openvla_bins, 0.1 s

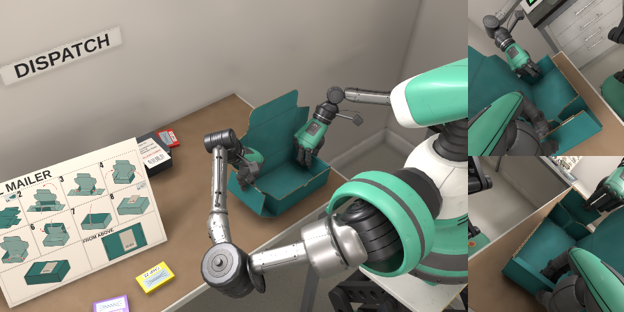R 231 19 1569, -1 73 69, -71 47 -51, 3, tips 15 35 124, 24 53 125, 5 52 125, -11 43 56, -22 42 51. L 42 75 1396, -6 75 66, -73 41 -54, 0, tips 15 -25 123, 20 -38 120, 5 -38 120, -10 -42 56, -22 -42 51. Base. Camera 1137, 1 -72 -69

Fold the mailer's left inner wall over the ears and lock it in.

128 128 128 128 128 128 0 128 128 128 128 128 128 128 128 128 128 128 128 128 128 128 134 125 131 116 119 137 0 128 128 128 128 128 128 128 128 128 128 128 128 128 128 128 128 128 128
